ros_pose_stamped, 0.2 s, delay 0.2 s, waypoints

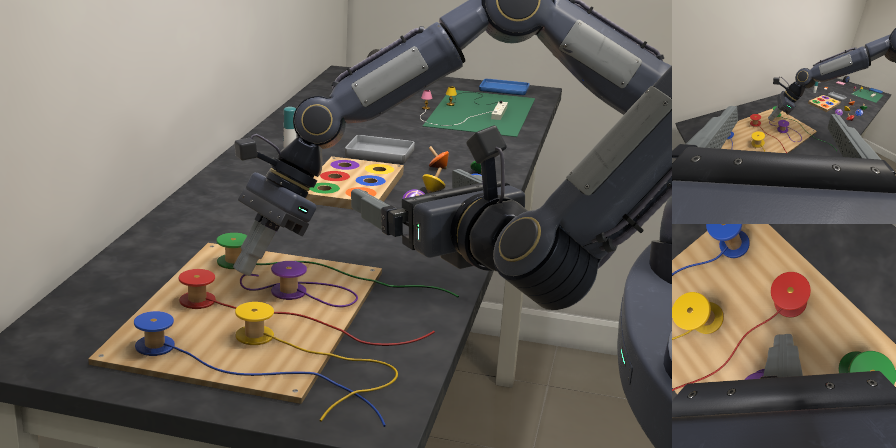R 691 -38 852, 37 40 -84, 73 -68 -1, 0. L 429 242 1093, 62 -78 -7, -78 -62 3, 110. Camera 303 1277 1492, 18 -90 -39, -98 -20 2
right_pose: {position: {x: 0.6914, y: -0.0377, z: 0.8525}, orientation: {x: -0.879, y: -0.381, z: -0.262, w: 0.117}}
right_gripper: {position: 0.0000}
left_pose: {position: {x: 0.4289, y: 0.2422, z: 1.0934}, orientation: {x: 0.664, y: -0.308, z: 0.609, w: 0.305}}
left_gripper: {position: 0.1100}

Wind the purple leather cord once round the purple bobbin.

right_pose: {position: {x: 0.6168, y: 0.0073, z: 0.8528}, orientation: {x: -0.881, y: -0.378, z: -0.260, w: 0.113}}
left_pose: {position: {x: 0.4287, y: 0.2422, z: 1.0936}, orientation: {x: 0.663, y: -0.308, z: 0.610, w: 0.305}}
